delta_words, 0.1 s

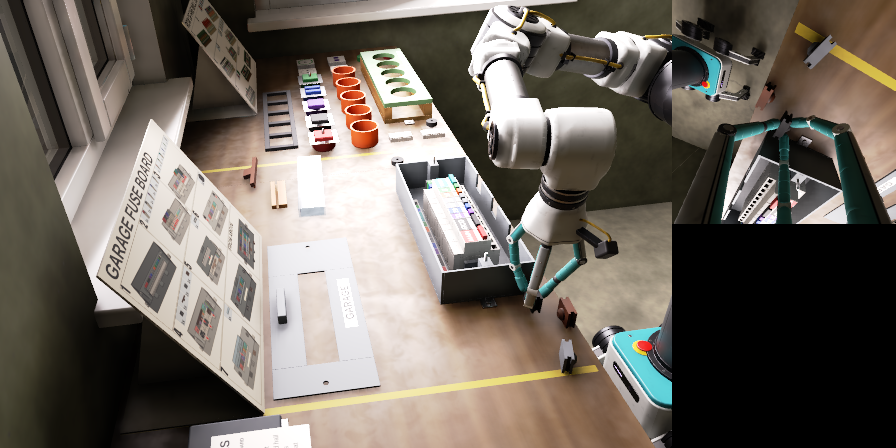R 266 625 713, -1 98 20, -100 0 -6, 17, tips 0 -13 201, 14 8 200, -14 8 199. Base. Camera 666, -3 56 83, 100 6 0

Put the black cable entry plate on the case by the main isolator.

R up 49 away 6 tipnear 1 cw 7 tipleft 1 close 15t500512496i500492499m500492499 B500500500
